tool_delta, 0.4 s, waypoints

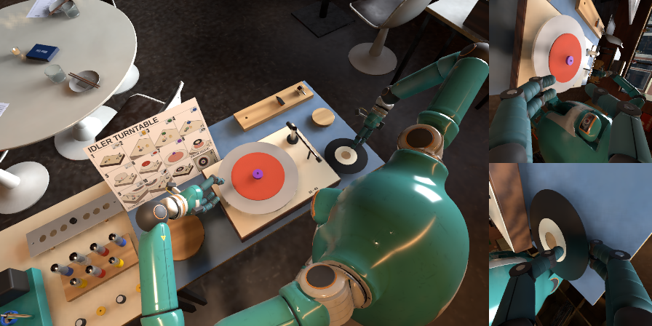R 419 1034 665, -48 72 -50, 51 69 51, 20, tips 0 -19 145, 12 18 147, -12 19 146. L -116 781 355, 52 64 56, 43 -77 48, 44, tips 0 31 145, 12 -30 147, -12 -30 146. Base. Camera 1063, -4 87 49, 100 4 0

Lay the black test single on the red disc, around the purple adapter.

R501500500500500501486t500507500i500492500m500493500 L500500499500499500499t500500500i500500499m500500500 B500500500
